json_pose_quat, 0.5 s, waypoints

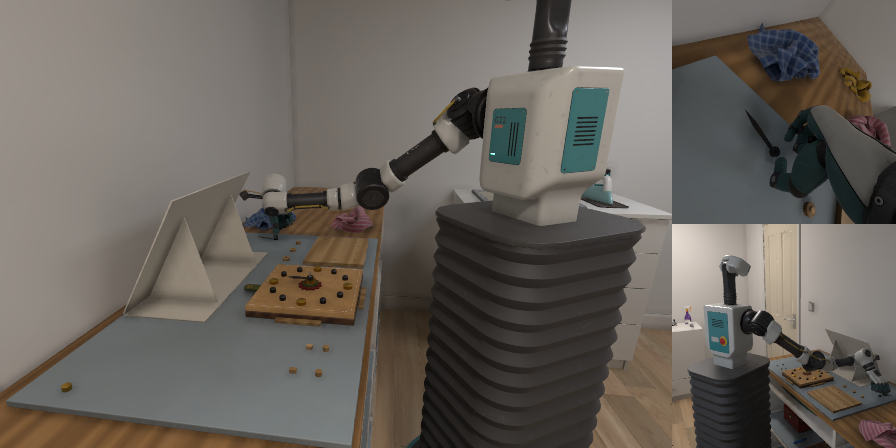R 429 -648 26, -1 -1 -100, -34 -94 2, 14, tips 17 26 106, 18 67 108, 6 43 74, -10 40 66, -22 39 60. Base. Camera 669 595 434, -34 -90 -28, -94 35 0
{"arm": {"position": [0.429, -0.648, 0.026], "rotation": [0.007, 0.985, -0.171, -0.006], "gripper": 0.014, "thumb": [0.017, 0.026, 0.106], "index": [0.018, 0.067, 0.108], "middle": [0.006, 0.043, 0.074], "ring": [-0.010, 0.040, 0.066], "little": [-0.022, 0.039, 0.060]}, "base": [0.000, 0.000, 0.000]}

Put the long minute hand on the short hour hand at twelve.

{"arm": {"position": [0.435, -0.650, 0.006], "gripper": 0.007, "thumb": [0.017, 0.031, 0.106], "index": [0.018, 0.062, 0.108], "little": [-0.022, 0.039, 0.059]}}
